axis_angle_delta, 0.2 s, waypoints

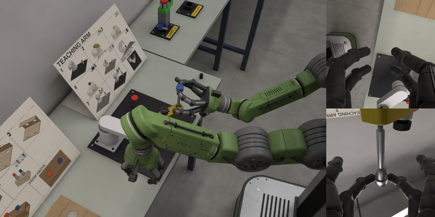R 587 42 264, 92 22 32, -23 97 -1, 125, tips 18 -72 147, 18 69 148, -18 19 146, -18 -18 146. L 606 356 240, 0 1 -100, 100 1 0, 34, tips 19 25 146, 18 -25 146, -18 -25 146, -18 25 146. Base. Camera 417 774 1155, 18 -58 -80, -95 -30 0

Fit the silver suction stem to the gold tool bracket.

right position: 0.1 0.0 -2.8; rotation: 0.81 0.56 0.18 0.1; gripper: 12.6; thumb: 0.0 0.0 0.0; index: 0.0 0.0 0.0; middle: 0.0 -1.5 -0.5; ring: 0.0 1.5 -0.5
left position: 0.0 0.0 0.0; gripper: 3.4; thumb: 0.0 0.0 0.0; index: 0.0 -0.1 0.0; middle: 0.0 0.0 0.0; ring: 0.0 0.0 0.0
base: 0.0 0.0 0.0
